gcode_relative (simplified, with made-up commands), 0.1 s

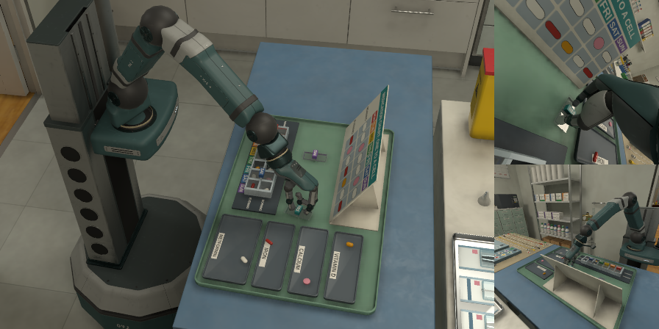R 614 -282 26, -4 -21 -98, 98 -19 0, 12, tips 15 28 125, 15 66 126, 6 44 74. Base. Camera 780 -1377 1275, -19 69 -70, 97 23 -3

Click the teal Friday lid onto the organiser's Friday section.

G91 G1 X0.0 Y0.0 Z0.0 A0.0 B0.0 C0.0 S4.4
M100 (thumb) 0.0 3.0 0.0
M100 (index) 0.1 -2.4 0.0
